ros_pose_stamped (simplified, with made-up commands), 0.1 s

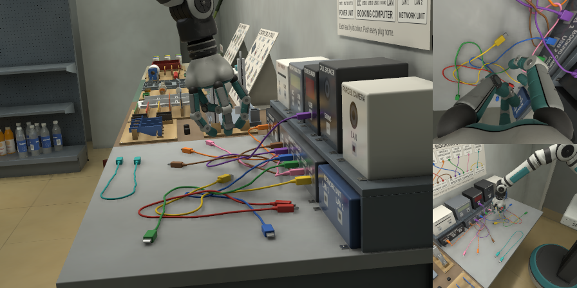R 630 303 130, 18 -1 -98, 75 -64 14, 48, tips 0 28 100, 23 -8 146, 20 27 146, -20 28 147, -23 -8 146. Base. Camera 565 -905 379, 4 97 -23, 100 -6 -7
pose: {position: {x: 0.6302, y: 0.3033, z: 0.1304}, orientation: {x: 0.903, y: 0.421, z: 0.078, w: 0.043}}
gripper: {position: 0.0482}
thumb: {thumb_x: 0.0000, thumb_y: 0.0278, thumb_z: 0.1003}
index: {index_x: 0.0233, index_y: -0.0077, index_z: 0.1464}
middle: {middle_x: 0.0200, middle_y: 0.0275, middle_z: 0.1464}
ring: {ring_x: -0.0202, ring_y: 0.0280, ring_z: 0.1470}
little: {little_x: -0.0230, little_y: -0.0076, little_z: 0.1463}
base: {forward: 0.0000, left: 0.0000, turn_left: 0.000}

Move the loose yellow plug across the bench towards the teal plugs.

pose: {position: {x: 0.6242, y: 0.3022, z: 0.1166}, orientation: {x: 0.963, y: 0.260, z: 0.066, w: 0.023}}
index: {index_x: 0.0232, index_y: -0.0076, index_z: 0.1465}
middle: {middle_x: 0.0205, middle_y: 0.0280, middle_z: 0.1468}
ring: {ring_x: -0.0207, ring_y: 0.0279, ring_z: 0.1470}
little: {little_x: -0.0229, little_y: -0.0075, little_z: 0.1463}
